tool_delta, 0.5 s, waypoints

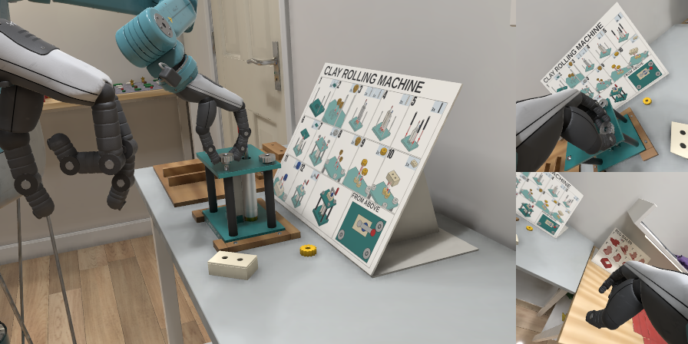R -147 130 397, 0 100 0, 100 0 7, 24, tips 15 19 125, 15 74 125, 6 43 74. L -71 231 873, 0 100 0, -87 -1 -50, 20, tips 16 -28 124, 24 -63 125, 6 -63 125. Base. Camera 393, -2 29 96, 100 8 0

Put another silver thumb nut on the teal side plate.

R500500500500500500501t500500500m500501500 L500500507500500500485t502485496i499508498m500506498 B500500500
